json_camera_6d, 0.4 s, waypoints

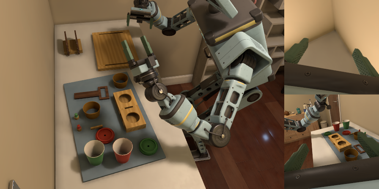R -14 -368 1354, -5 77 -63, -99 -11 -6, 110. L -29 -198 963, -39 -92 -6, -63 31 -71, 99. Base. Camera 1006, 5 -68 -73
{"right": {"position": [-0.014, -0.368, 1.354], "rotation": [0.120, -0.623, -0.773, -0.992, -0.111, -0.064], "gripper": 0.110}, "left": {"position": [-0.029, -0.198, 0.963], "rotation": [-0.676, 0.239, 0.697, -0.627, 0.311, -0.714], "gripper": 0.099}, "base": [0.000, 0.000, 0.000]}

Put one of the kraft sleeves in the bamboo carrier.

{"right": {"position": [-0.013, -0.368, 1.354], "rotation": [0.120, -0.623, -0.773, -0.992, -0.111, -0.065], "gripper": 0.110}, "left": {"position": [-0.036, -0.221, 1.063], "rotation": [-0.818, 0.409, 0.404, -0.487, -0.118, -0.866], "gripper": 0.099}, "base": [0.000, 0.000, 0.000]}
